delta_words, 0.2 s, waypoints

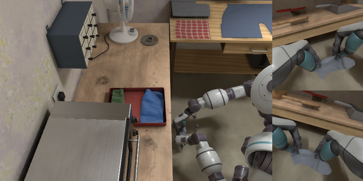R 284 1694 1088, 7 93 -36, -99 11 9, 0, tips 20 47 154, 27 64 155, 6 61 154. L 284 1696 988, 12 93 35, 99 -11 -6, 0, tips 21 -47 154, 28 -65 155, 6 -61 154. Base. Camera 1855, -3 74 67, 100 4 0

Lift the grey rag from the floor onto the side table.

R up 12t504527490i501483493m501493497 L up 12t503475490i500518493m501507497 B500500500
